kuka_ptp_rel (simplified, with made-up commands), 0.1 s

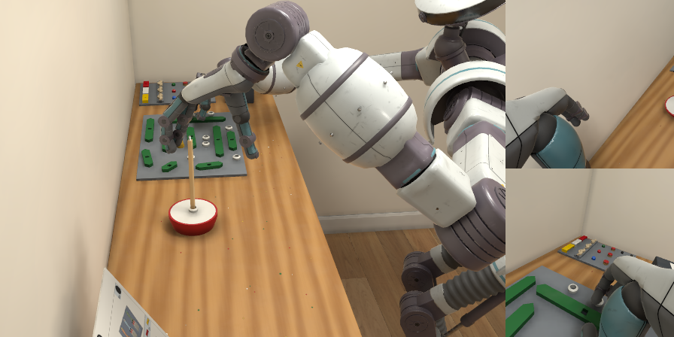R joints 95 38 -62 89 23 -91 106, 933 -266 45, 34 9 -94, 49 -87 9, 19, tips 24 30 134, 25 86 136, 9 54 93. L joints 53 90 18 98 90 -91 8, 575 643 422, 0 0 -100, -100 0 0, 119, tips 21 14 152, 30 -130 154, 6 -130 154. Torso joints 362. Base. Camera 276 1542 904, 21 -85 -49, -97 -25 1

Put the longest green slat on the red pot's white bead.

R: PTP_REL {A1 -0.07, A2 -0.45, A3 -0.01, A4 -0.75, A5 -0.75, A6 -1.43, A7 1.72}
R: GRIP(19.0)
